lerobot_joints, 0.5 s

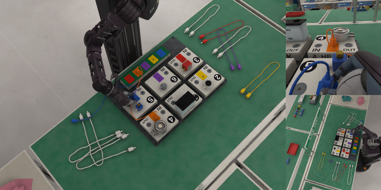R joints -42 9 59 109 88 -63 -10, 191 -393 52, 39 56 -73, 82 -57 -1, 4, tips 18 28 104, 13 52 105, 6 38 53, -8 36 47, -19 35 43. Torso joints 736. Base. Camera 614 -943 1486, -24 37 -90, 89 46 -5
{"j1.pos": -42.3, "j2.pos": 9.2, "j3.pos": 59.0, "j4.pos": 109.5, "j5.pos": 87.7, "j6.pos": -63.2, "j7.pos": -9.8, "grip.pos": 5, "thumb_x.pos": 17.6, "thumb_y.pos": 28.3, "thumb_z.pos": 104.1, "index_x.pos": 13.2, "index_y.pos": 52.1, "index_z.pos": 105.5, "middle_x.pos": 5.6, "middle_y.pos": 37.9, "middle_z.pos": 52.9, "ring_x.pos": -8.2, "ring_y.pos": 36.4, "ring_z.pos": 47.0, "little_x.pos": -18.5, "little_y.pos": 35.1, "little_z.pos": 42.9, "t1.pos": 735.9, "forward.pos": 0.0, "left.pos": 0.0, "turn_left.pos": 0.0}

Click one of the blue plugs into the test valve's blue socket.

{"j1.pos": -44.2, "j2.pos": 10.4, "j3.pos": 60.8, "j4.pos": 114.2, "j5.pos": 87.7, "j6.pos": -64.1, "j7.pos": -4.4, "grip.pos": 11, "thumb_x.pos": 15.9, "thumb_y.pos": 23.9, "thumb_z.pos": 104.1, "index_x.pos": 12.2, "index_y.pos": 55.1, "index_z.pos": 105.5, "middle_x.pos": 5.6, "middle_y.pos": 36.9, "middle_z.pos": 54.9, "ring_x.pos": -8.2, "ring_y.pos": 35.4, "ring_z.pos": 49.0, "little_x.pos": -18.5, "little_y.pos": 34.1, "little_z.pos": 44.8, "t1.pos": 736.1, "forward.pos": 0.0, "left.pos": -0.1, "turn_left.pos": 0.0}
